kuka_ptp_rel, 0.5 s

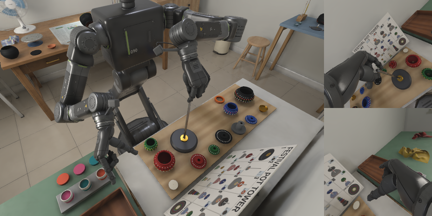R joints 9 36 -3 130 4 -85 102, 477 -339 993, 69 28 -67, 38 -93 0, 68, tips 15 -9 124, 15 103 125, 6 44 74, -10 40 66, -21 39 59. L joints 93 18 -78 110 59 -95 77, 440 -24 1086, 0 1 -100, -98 18 0, 0, tips 5 -38 124, 26 -55 125, 7 -45 69, -10 -41 62, -22 -41 56. Torso joints 324. Base. Camera 742 -383 1515, -55 41 -73, 61 79 -1

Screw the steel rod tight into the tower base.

R: PTP_REL {A1 -0.03, A2 0.02, A3 0.05, A4 -0.04, A5 0.05, A6 0.06, A7 0.00}
R: GRIP(67.6)
L: PTP_REL {A1 0.01, A2 -0.07, A3 -0.02, A4 -0.06, A5 -0.01, A6 0.00, A7 0.00}
L: SET_thumb({thumb_x 10.9, thumb_y -4.7, thumb_z -1.6})
L: SET_index({index_x -8.6, index_y 5.9, index_z -1.6})
